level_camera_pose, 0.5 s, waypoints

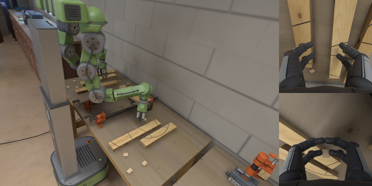R 102 747 868, 0 100 -1, 15 1 99, 0, tips 18 -8 130, 18 5 130, -18 16 131, -18 -16 131. L -299 727 1458, 0 100 -1, -68 1 73, 69, tips 18 44 147, 18 -41 147, -18 -41 147, -18 41 147. Base. Camera 807, 7 52 85, 99 -13 0
R526687467500600499515501599000t500500500i500500500m500500500r500500500 L425682615500600499432501573069t500500500i500500500m500500500r500500500 B500500500

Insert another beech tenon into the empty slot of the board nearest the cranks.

R515685492500600500448500586000t500501499i500497498m500496498r500504498 L417683626500600500431500572068t500498500i500499500m500499500r500501500
